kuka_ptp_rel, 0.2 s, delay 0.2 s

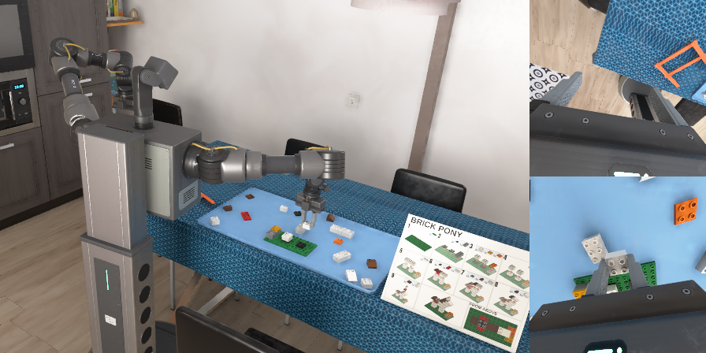R joints 102 68 -118 105 -73 0 -43, 437 -493 64, 1 0 -100, -18 -98 0, 30. L joints -31 135 39 115 -72 33 147, 445 388 311, 0 0 -100, 0 -100 0, 110. Torso joints 672. Base. Camera -1214 -964 1025, 84 34 -41, 40 -91 7

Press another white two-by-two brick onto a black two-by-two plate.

R: PTP_REL {A1 -1.21, A2 3.39, A3 -0.12, A4 3.67, A5 0.12, A6 -2.64, A7 -0.17}
R: GRIP(20.4)
L: PTP_REL {A1 -0.09, A2 0.04, A3 -0.03, A4 -0.12, A5 0.03, A6 0.00, A7 -0.08}
